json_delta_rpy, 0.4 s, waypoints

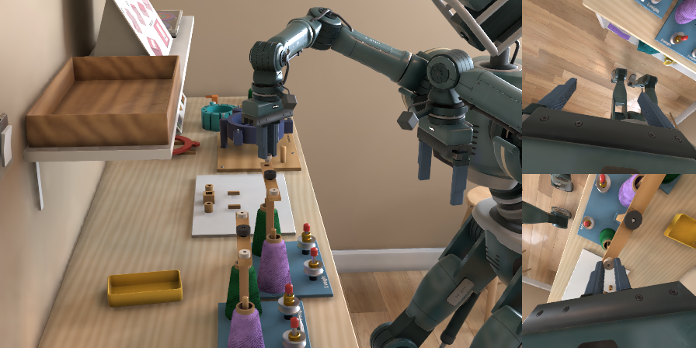R 510 -103 250, 1 0 -100, 88 47 1, 18. L 307 286 301, 0 0 -100, 0 -100 0, 110. Base. Camera 964 1445 830, -25 -90 -36, -96 27 0

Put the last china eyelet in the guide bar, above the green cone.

{"right": {"position": {"x": 1.4, "y": -2.5, "z": -6.0}, "grip": 0.09}, "left": {"position": {"x": 0.0, "y": -0.1, "z": 0.2}}, "base": {"forward": 0.1, "left": 0.2, "turn_left": 0.0}}
